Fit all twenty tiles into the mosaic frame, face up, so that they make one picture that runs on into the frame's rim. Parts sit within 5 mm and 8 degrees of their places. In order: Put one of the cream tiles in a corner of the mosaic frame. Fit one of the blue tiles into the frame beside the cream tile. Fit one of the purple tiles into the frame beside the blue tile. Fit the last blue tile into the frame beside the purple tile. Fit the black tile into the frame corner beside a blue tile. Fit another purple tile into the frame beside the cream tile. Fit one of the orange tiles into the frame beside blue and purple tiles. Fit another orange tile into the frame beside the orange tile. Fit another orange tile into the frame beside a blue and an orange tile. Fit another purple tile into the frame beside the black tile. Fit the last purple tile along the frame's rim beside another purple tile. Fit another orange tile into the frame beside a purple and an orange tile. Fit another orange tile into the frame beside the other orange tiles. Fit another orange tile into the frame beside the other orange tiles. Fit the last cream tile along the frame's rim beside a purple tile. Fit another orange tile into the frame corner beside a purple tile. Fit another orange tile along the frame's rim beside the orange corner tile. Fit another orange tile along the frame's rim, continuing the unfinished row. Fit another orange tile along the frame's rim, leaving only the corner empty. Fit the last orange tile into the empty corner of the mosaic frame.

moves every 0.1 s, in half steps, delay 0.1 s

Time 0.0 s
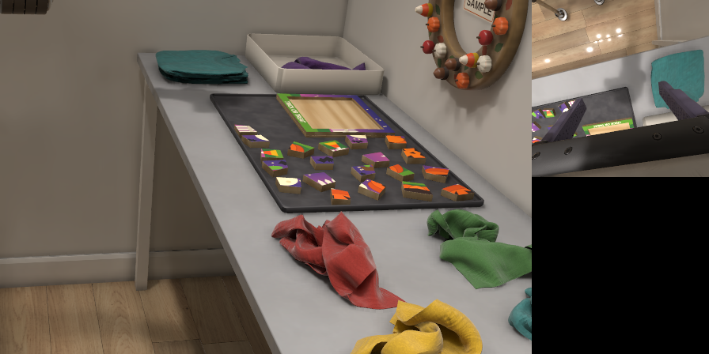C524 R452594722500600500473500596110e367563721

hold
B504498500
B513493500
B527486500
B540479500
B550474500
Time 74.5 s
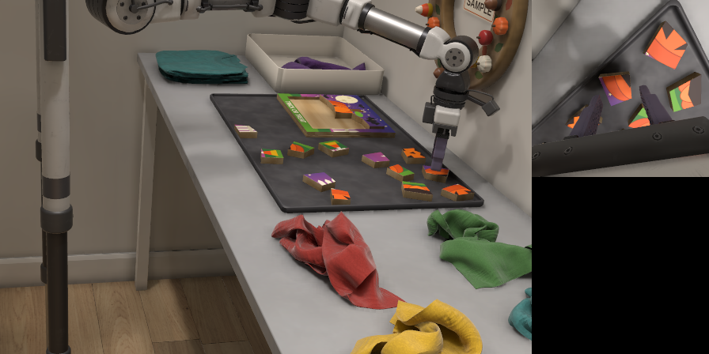C524 R603657639499600499480499402056e520584669

R508524506501500499500
R506528503
R501518501
hold
hold
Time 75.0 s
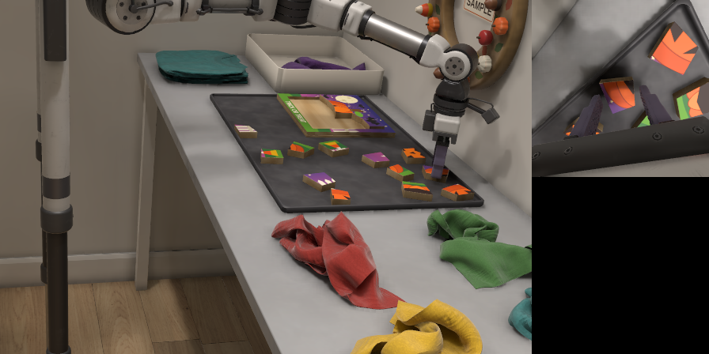C524 R604662640500600500479500402056e521586668

R501500501
hold
hold
R500500500500502500480
hold
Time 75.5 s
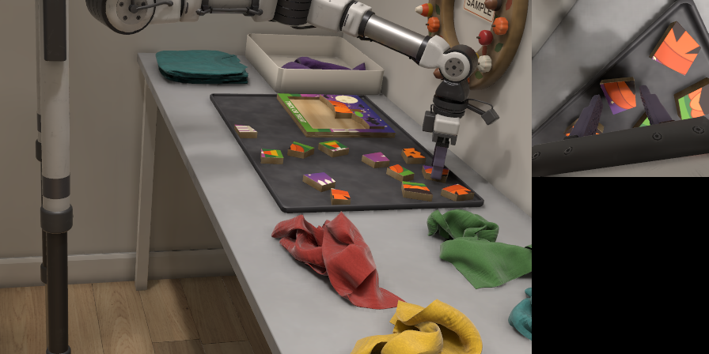C524 R604662640500600500479500402056e521587668

hold
hold
hold
hold
R499488499
R499466499500498500490
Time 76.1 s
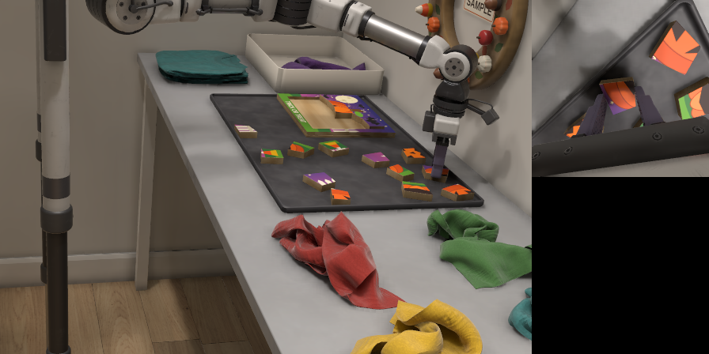C524 R604662640500600500479500402043e521587668

R494452508500510500500
R484454526500530500500
R472468549500556500500
R461478567500580500500
R454482579499594501500
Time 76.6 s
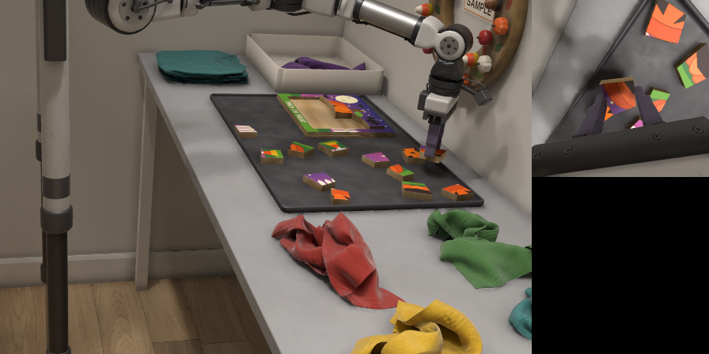C524 R600652646500600500454500411043e518581674

R449484586500598503500
R446488592501598501500
R445492590500598500500
R446494589500600500500
R446498589501600501500
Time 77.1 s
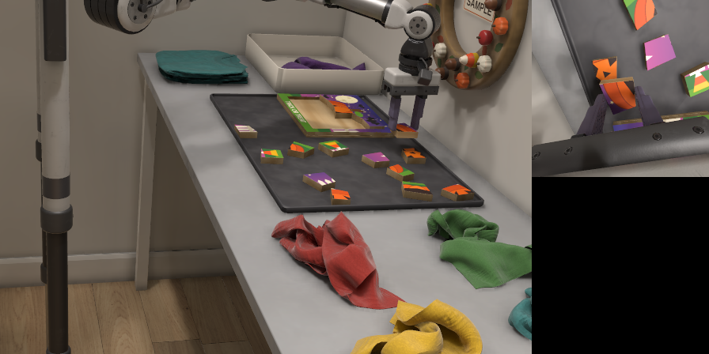C524 R587649668500600500403500476043e503579692

R448502590501600501500
R446506592501598501500
R448510590500598500500
R446516589500598500500
R449516583501594501500
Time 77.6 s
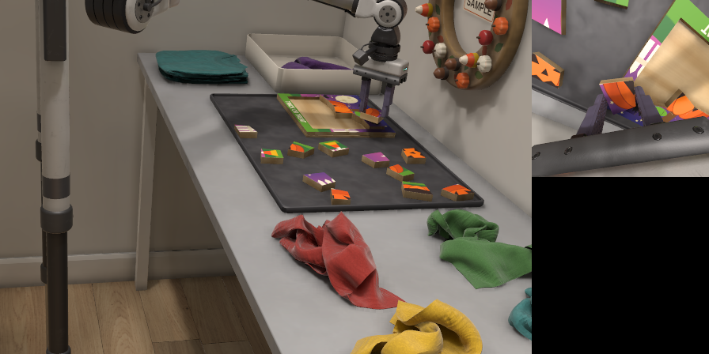C524 R573650691500600500419500558043e487580705

R455516575501582501500
R466516560501564501500
R475518543500542500500
R485514525500522500500
R494508511500508500500
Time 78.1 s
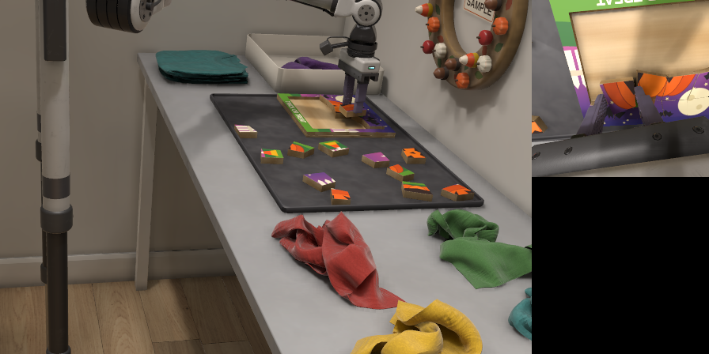C524 R564655706500600500462500593043e476583711

R499502501
hold
hold
R497502497
R495506494500502500500
R493516496
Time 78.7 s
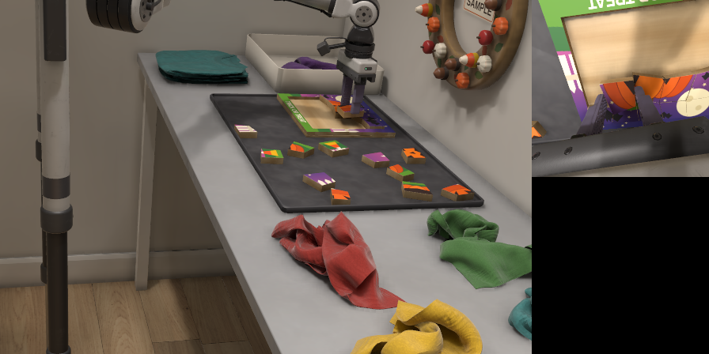C524 R563655706500600500464500593043e475583711

R496522498
R501520504
R504510510
R504504507
hold
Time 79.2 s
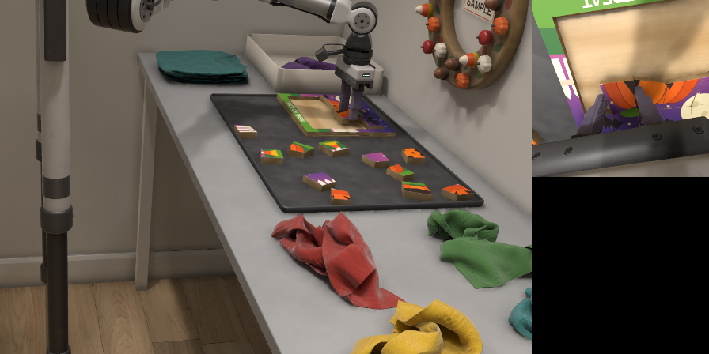C524 R563659707500600500465500594043e475585711

hold
hold
R500500500500500500515
hold
hold
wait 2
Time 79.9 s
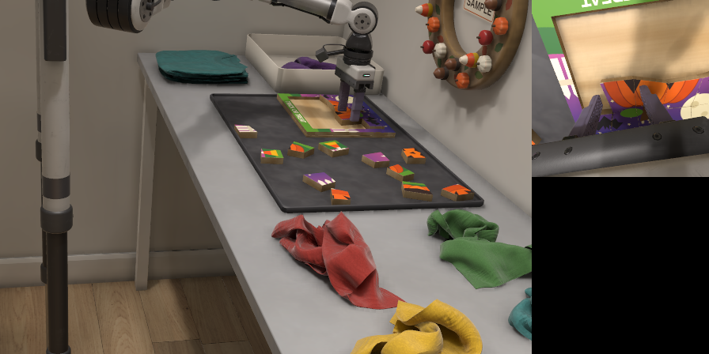C524 R563659707500600500465500594058e475585711

hold
R500494500
R500480500
R498472489500492500500
R491478464500478500500
R485486434500462500500
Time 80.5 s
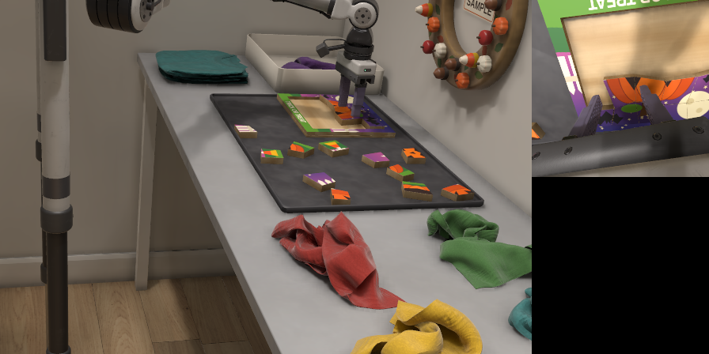C524 R563656705500600500461500592058e475584711

R480488409499446501500
R475486392499434501500
R471486382500430500500e507486496
R470488377500430500500
R471492376500432500500
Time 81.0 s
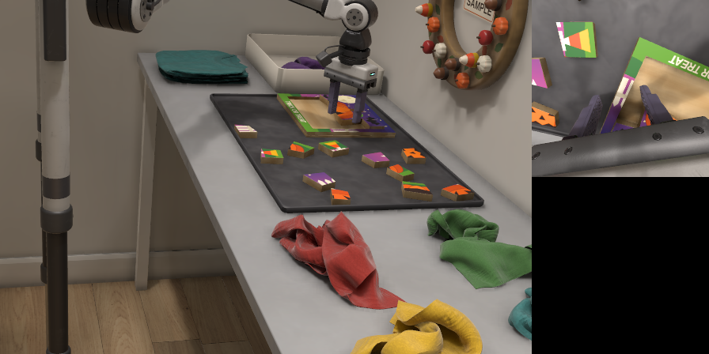C524 R557652680500600500422500562058e474579711

R471496376499432501500
R471500376499432501500
R471502376497430500500
R471506376499430499500
R470510377500430500500
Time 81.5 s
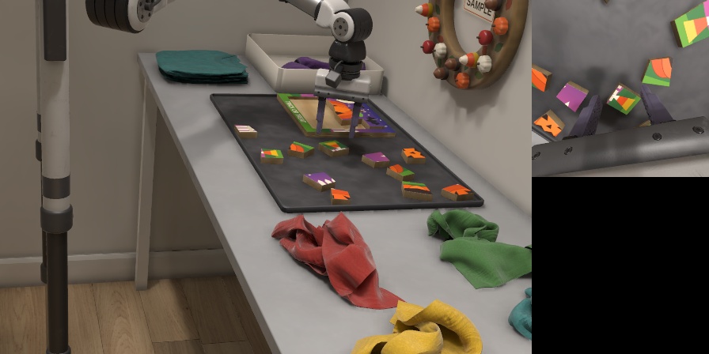C524 R550652649500600500400500507058e482576707

R470514377500430500500
R473516383499434501500
R476516396497442500500
R481514419499456501500
R486512442500472500500
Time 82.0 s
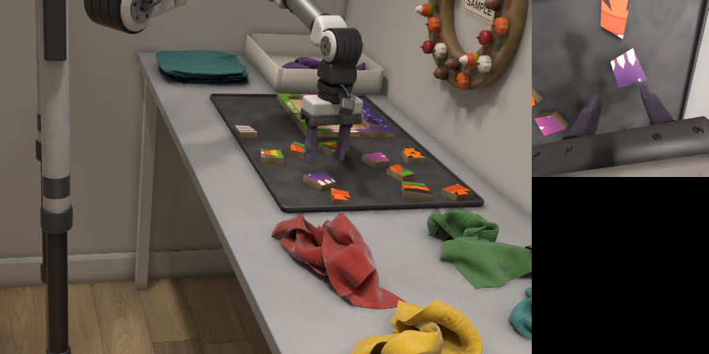C524 R543655621499600500411499454058e498576697

R491510464500484500500
hold
hold
hold
hold
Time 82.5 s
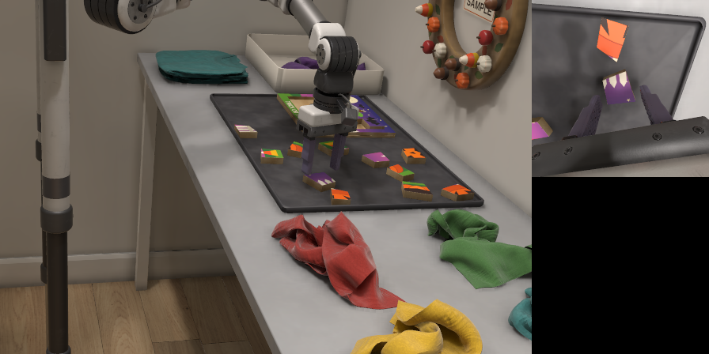C524 R542657615499600500416499446058e503577692

R503514500
R507526502
R506528500
R504518499
R500510500
hold
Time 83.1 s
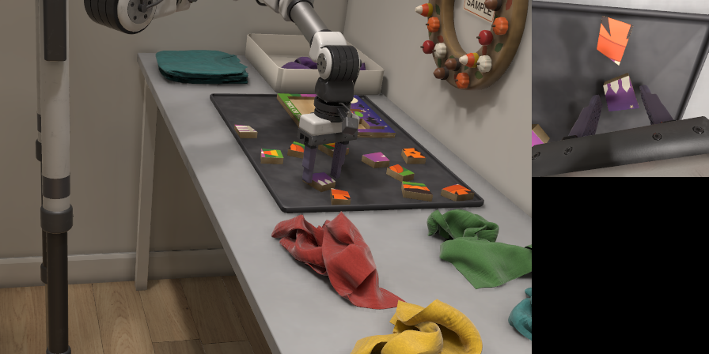C524 R543661615499600500416499446058e504580692

hold
hold
R500500500499500499479
hold
hold
hold
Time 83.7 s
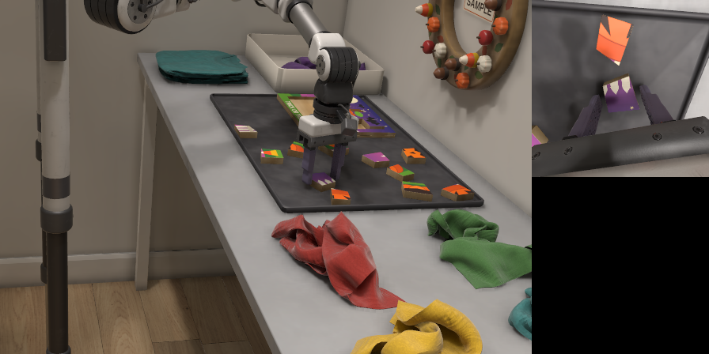C524 R543662615500600499416499446058e503580692

hold
hold
R500496500
R500476500
R501456504500504500491
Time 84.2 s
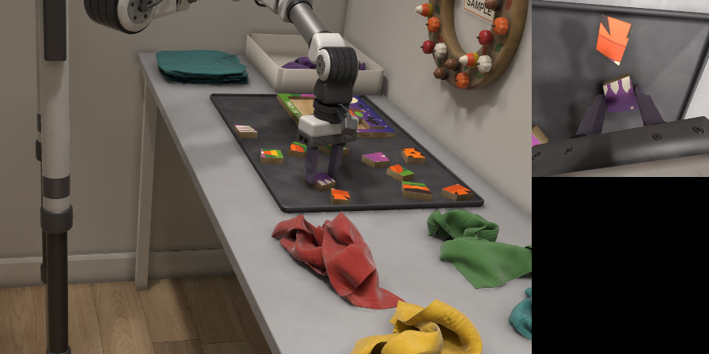C524 R543662615500600499416499446044e503580692

R508452526501518499500
R515462551501534501500e468486527
R526472583501554501500
R532478604500570500500
R537482619500578500500
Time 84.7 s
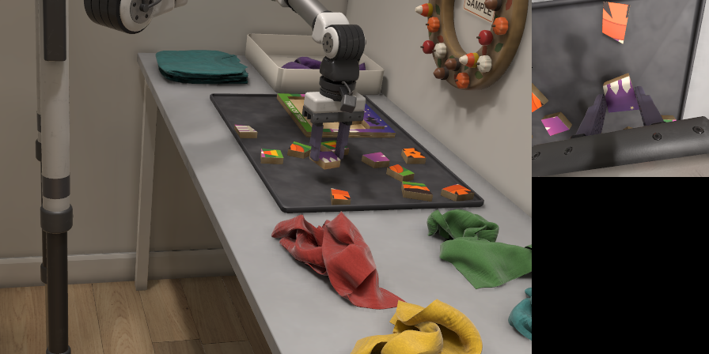C524 R545652624499600500406499465044e497576697

R539486623501580499500
R540492627501580499500
R540496627501580499500
R540500627501580501500
R540506624503580500500
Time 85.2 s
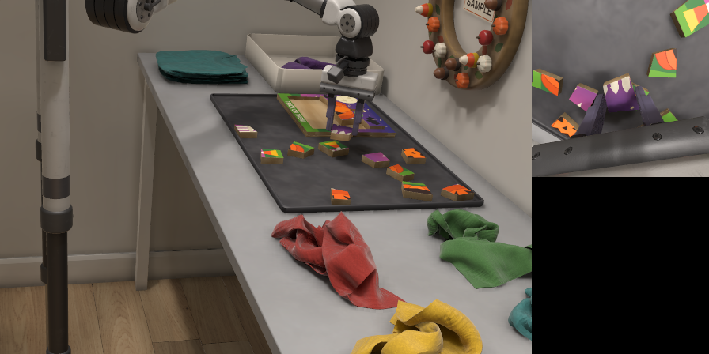C524 R555649655500600499405500532044e483577707

R540512627501580499500
R540516624501580499500
R535518613500572500500
R530518596500560500500
R522518570501542499500
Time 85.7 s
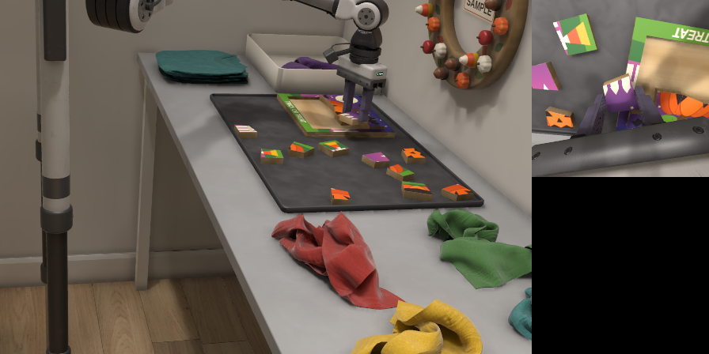C524 R564652686500600499446501584044e479581709

R514518547503526500500
R508512523503512500500
hold
hold
hold
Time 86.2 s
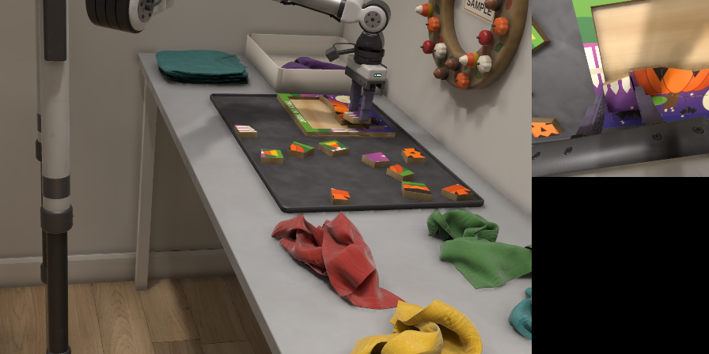C524 R568656697499600500465500594044e480584709

hold
R499504499499502499500
R497508497
R497512497
R499512499
R499510501
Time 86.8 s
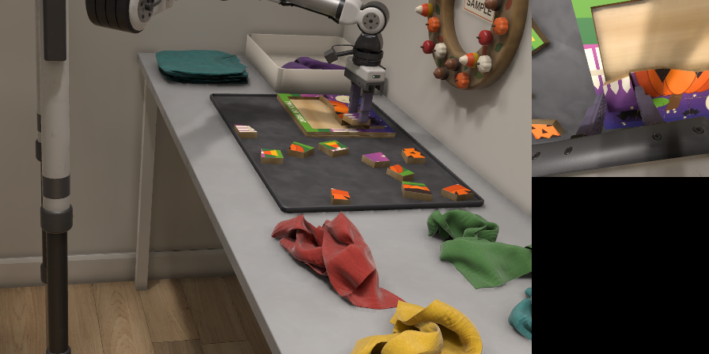C524 R567657696500600499466501594044e480585709

R499508501
R501508501
R504508502
R506506500
R503504500
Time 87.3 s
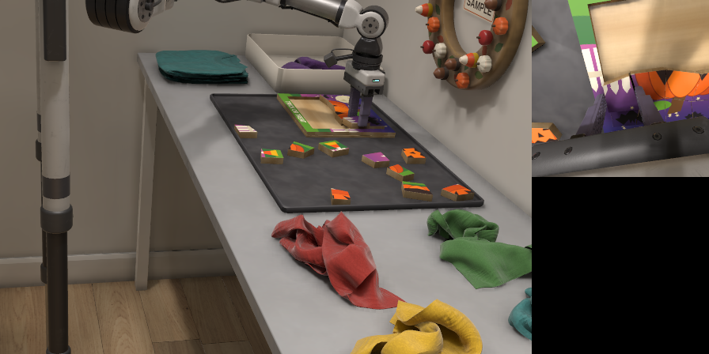C524 R568659697500600499466500594044e480586709

R503502500500500500500
hold
hold
R503502500500500500514
hold
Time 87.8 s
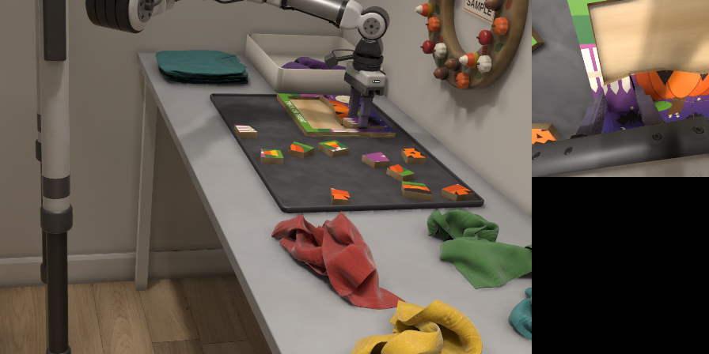C524 R568659697499600499466500594044e481586709

hold
hold
hold
hold
R500498500
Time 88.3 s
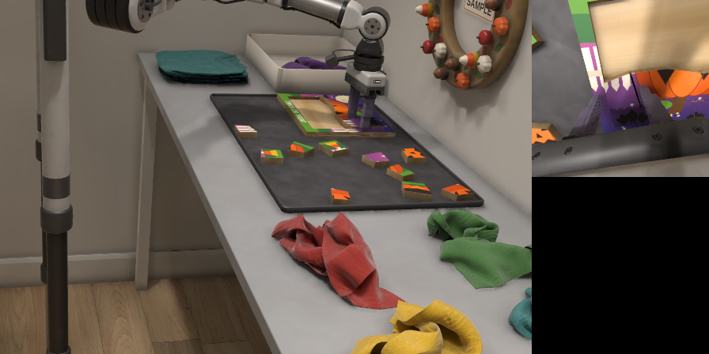C524 R568659697499600499466500594058e481586709

R499486499
R500474494
R502474473500498500500
R506480445500496500500
R513486411500492500500
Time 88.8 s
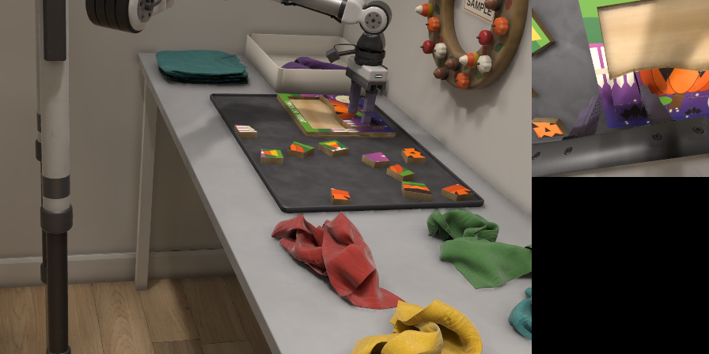C524 R568655693499600499465500594058e481584709

R516488389500488500500
R517494372500486500500
R516502367500488500500
R515510379500490500500
R513516397500490500500
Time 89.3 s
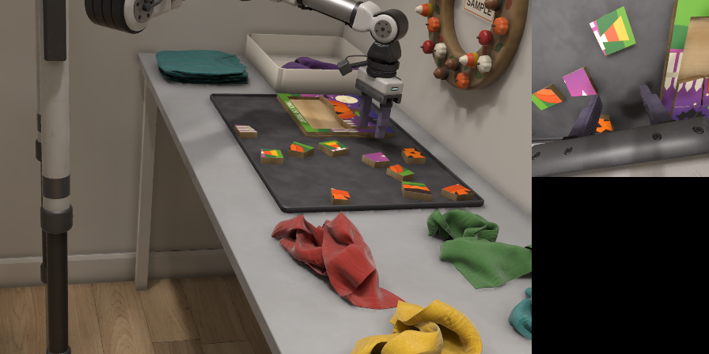C524 R572654664499600500456500590058e491582703

R508518424e533516474
R506516448499496499500
R504510475
hold
hold
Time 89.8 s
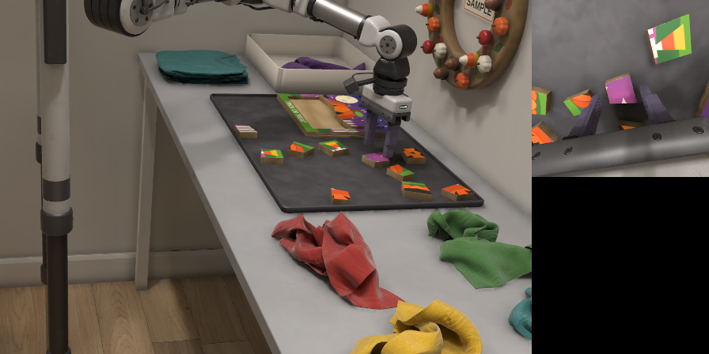C524 R574657650500600500452500588058e499584697

R500500500
hold
R500506500
R501518501
R503526503500500503500
R503524503
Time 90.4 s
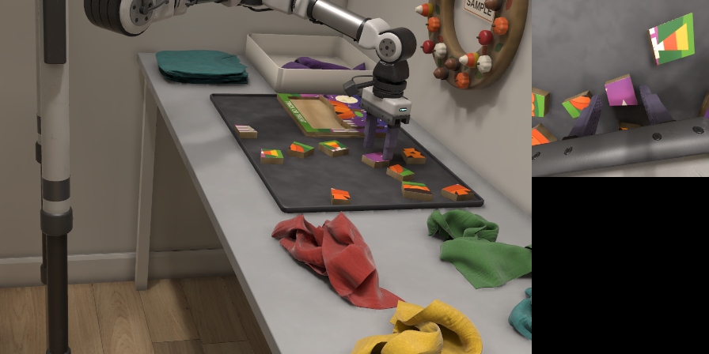C524 R574659650500600499452500588058e499585696

R501516501
R500508500
hold
hold
R500500500500500500479
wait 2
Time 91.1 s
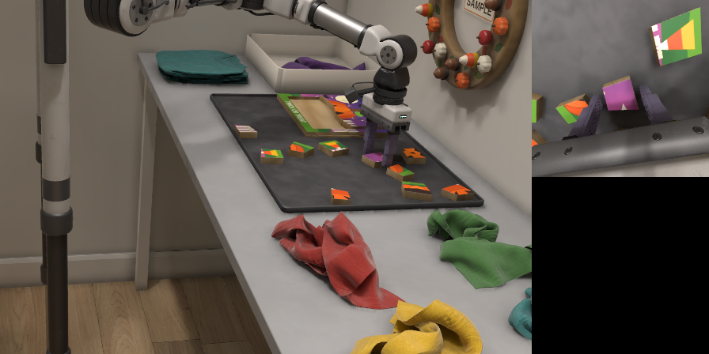C524 R574662650498600500452500588058e500587696

hold
hold
hold
R500496500
R500476500501500499492
R500456503500498497500
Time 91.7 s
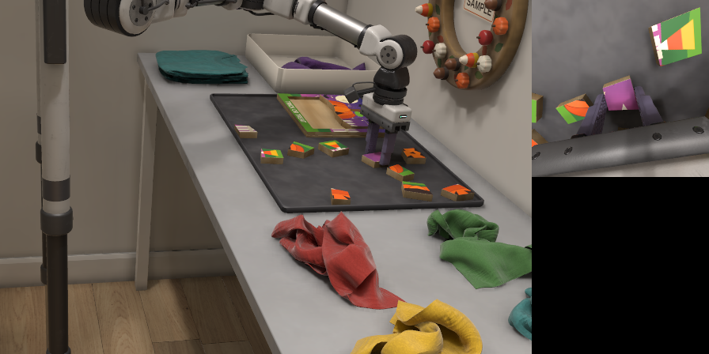C524 R574662650498600500452500588043e500587696

R494452520499480499500
R486464541500456500500
R478476567500428500500
R473482583500412500500
R469484595499402501500
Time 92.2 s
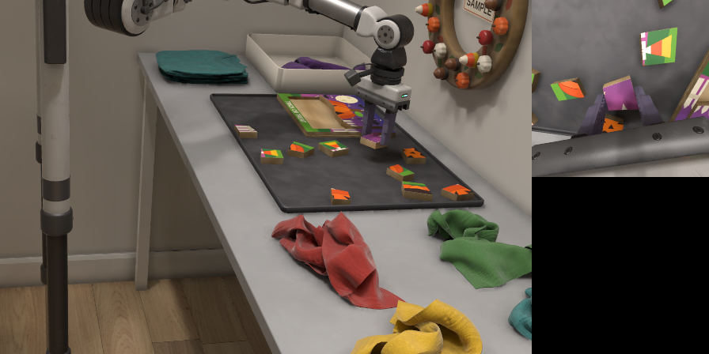C524 R572653657500600500430500571043e494582700

R469486601501400501500
R468488604501400501500
R467492602500400500500
R467494602500400500500
R467496602501400501500
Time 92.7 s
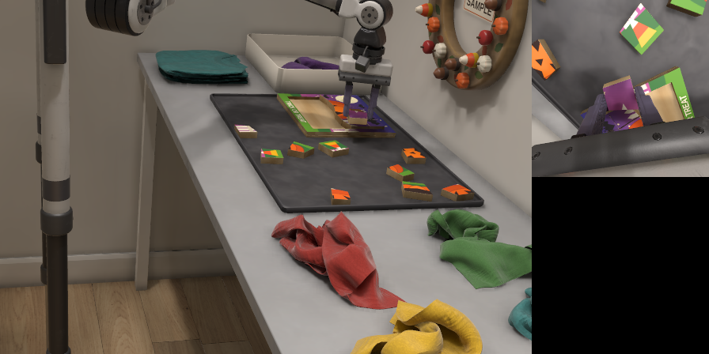C524 R564650682499600499400499493043e480578709

R466500601501400501500
R466504601500400500500
R467508602501400499500
R467510602501400499500
R469512601500402500500
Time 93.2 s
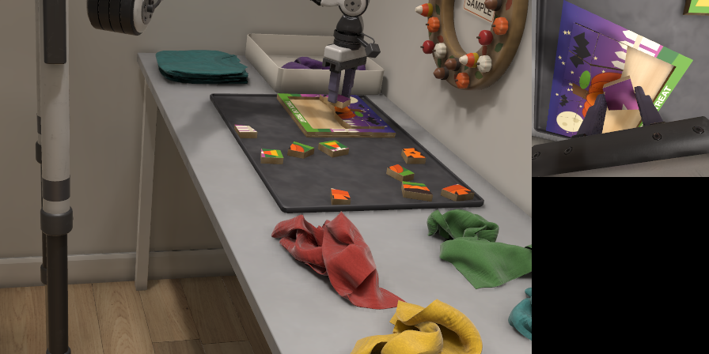C524 R555650708499600499442499419043e468576713

R467514599500404500500
R472514590501412501500
R474514577503426500500
R481516556501448499500
R487516539500468500500
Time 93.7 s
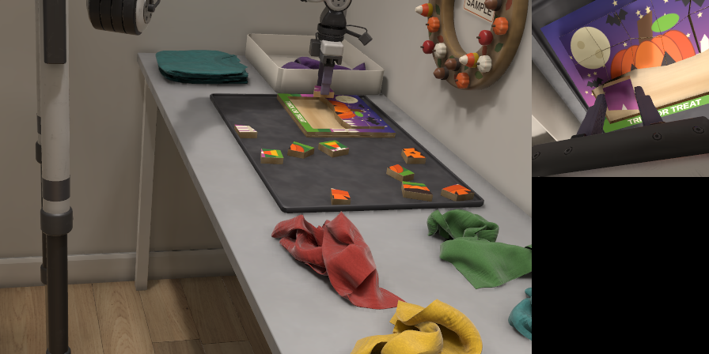C524 R548653731499600500517500401043e462577715

R494510520500486500500
hold
R500500500
hold
hold
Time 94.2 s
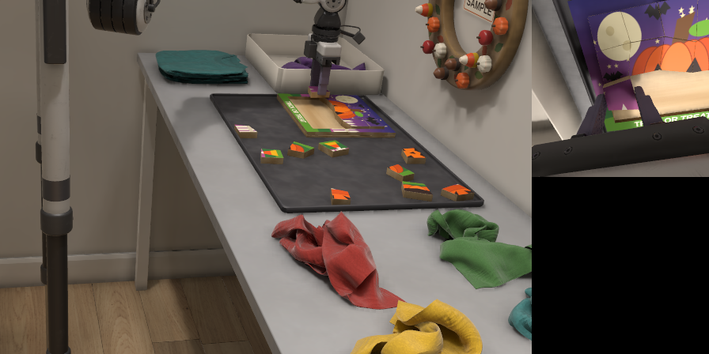C524 R546656736500600500531500405043e461578715

R494504497
R489508494
R490516495
R496522498
R503522503
R507516507500502500500
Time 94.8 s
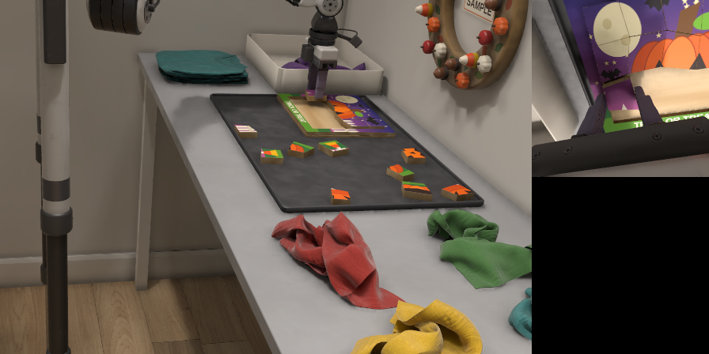C524 R544658735500600500531500405043e459579716

R505508506
R501504501
hold
R500502500500500500500
R500500500
hold
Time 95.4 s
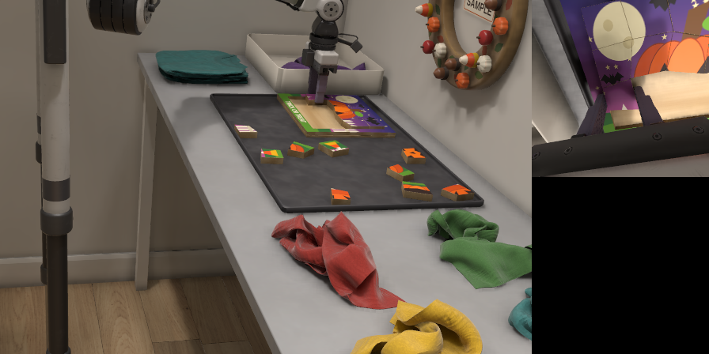C524 R545661736499600500530500405043e461581716

hold
R500500500500500500519
hold
hold
hold
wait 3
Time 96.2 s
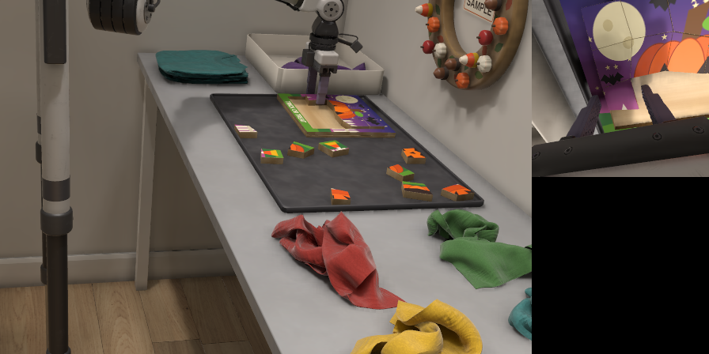C524 R545661736499600500530500405062e461581716

hold
R500492500
R501480501
R509474489500504497500
R518478467500510497500
R532484437500518500500
R545486417500526500500
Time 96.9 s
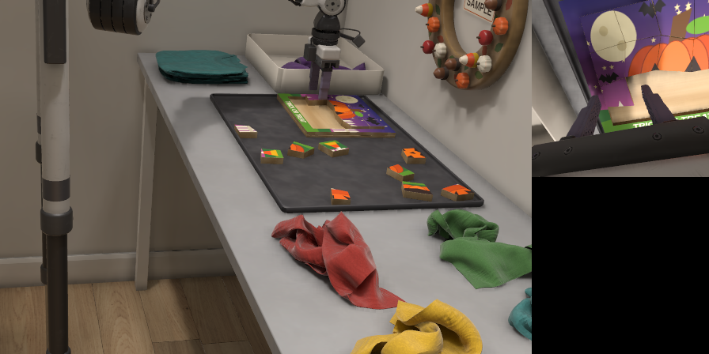C524 R546657734500600500527500404062e461579715

R556488398500530500500
R559488390500530500500
R562488385500532500500
R562488385500532500500
R560490386500532500500
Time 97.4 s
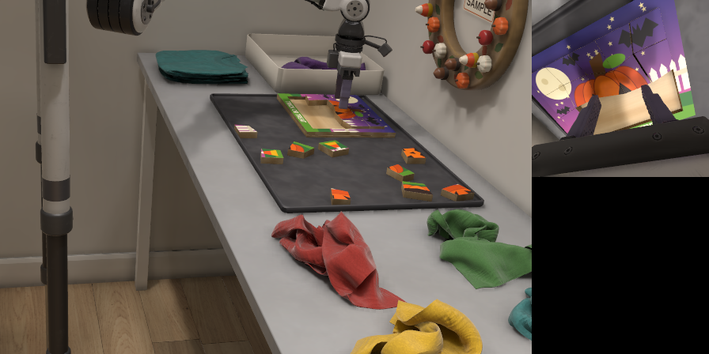C524 R560653709500600500503500400062e472576712

R560492386500530500500
R562496385500530500500
R562498385500530500500
R562500385500532500500
R560500386499530499500
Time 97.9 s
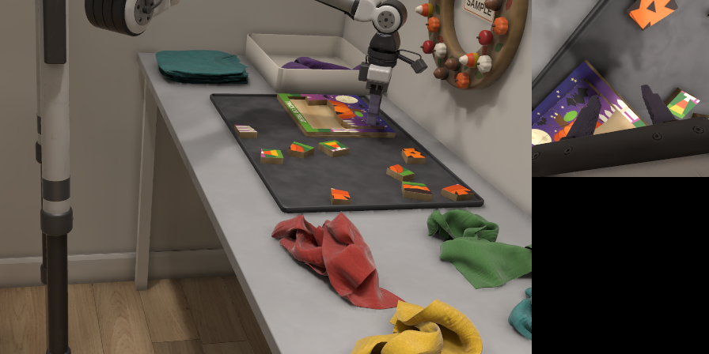C524 R575652680500600500476500403062e490576702

R560502386499530499500
R560504386500530500500
R562508385500532500500
R560510386500532500500
R560512386499530499500
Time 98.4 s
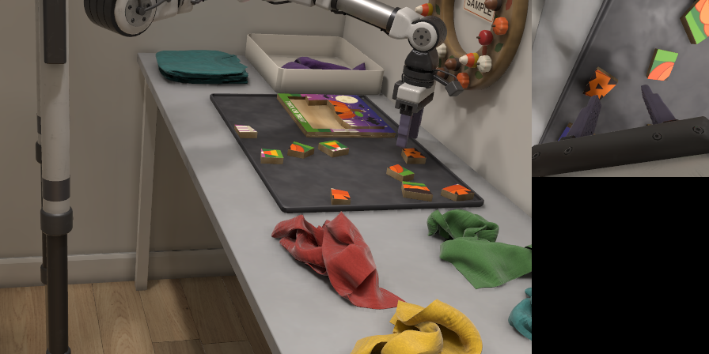C524 R591653651500600500450500413062e510580685

R562512387499530499500
R559512393500528500500
R550512404501526499500
R539510425501520499500
R527512447499512499500
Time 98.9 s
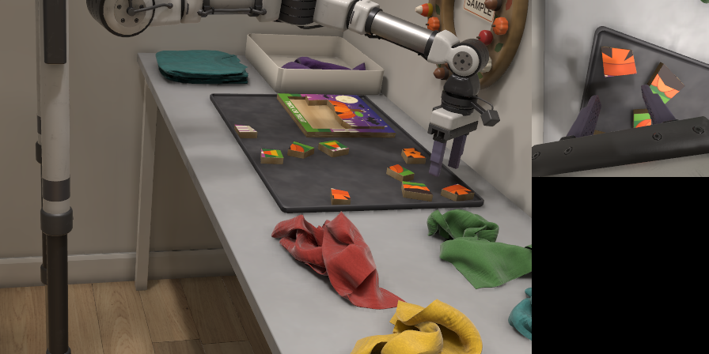C524 R606656624499600500430499428062e525585660

R518508469499506499500
hold
R503500497
hold
hold
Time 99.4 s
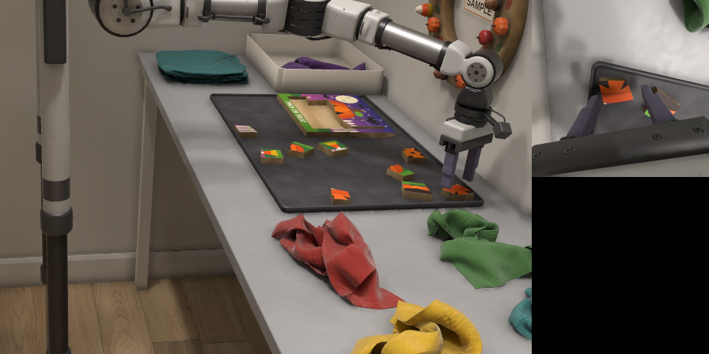C524 R610657617500600499426500433062e528587651

R505514506
R510524510501498501500
R510528507
R506518503
R501508501
hold
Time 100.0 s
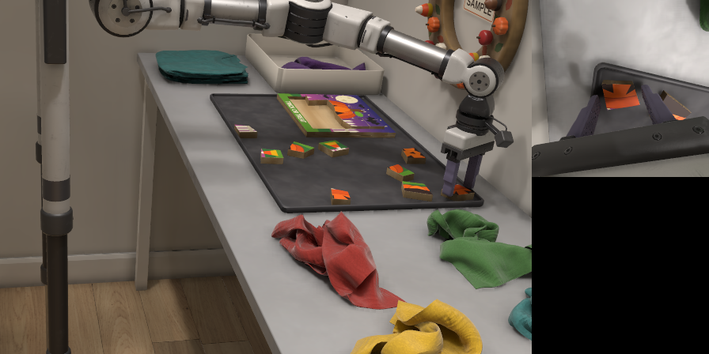C524 R612662618499600500427499432062e528590648

hold
hold
R500500500500500500480
hold
hold
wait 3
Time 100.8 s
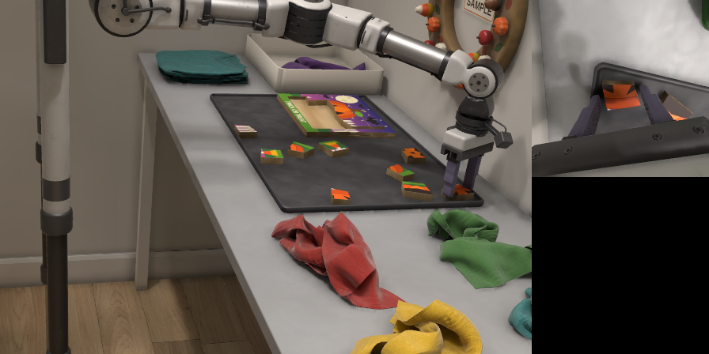C524 R612662618499600500427500432051e528590649

R500496500
R500476500
R497456503499500499491
R488452522499502499500
R473464547500504500500
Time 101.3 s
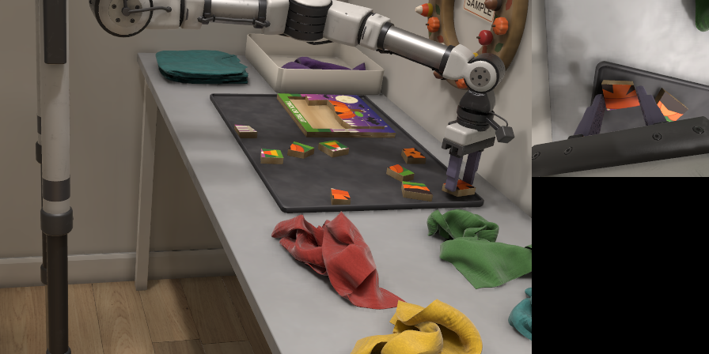C524 R611658618500600500426500432048e528588650

R458478575501508501500
R449484595500510500500
R440486608499510501500
R437486614499510501500
R436488615501510501500
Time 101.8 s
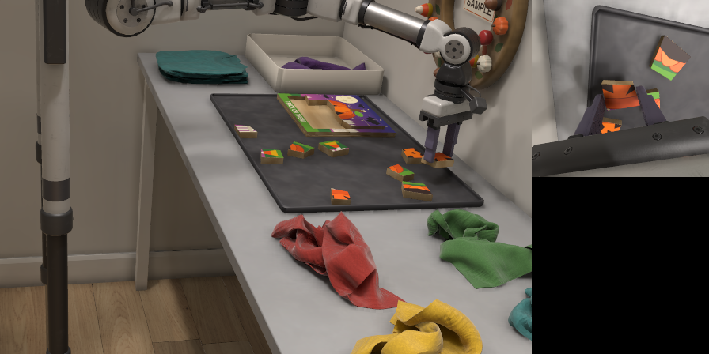C524 R601651637500600500422500437048e519582672

R436490615501510501500
R436492615500510500500
R436494615499510501500
R436498615499508501500
R436500615501508501500
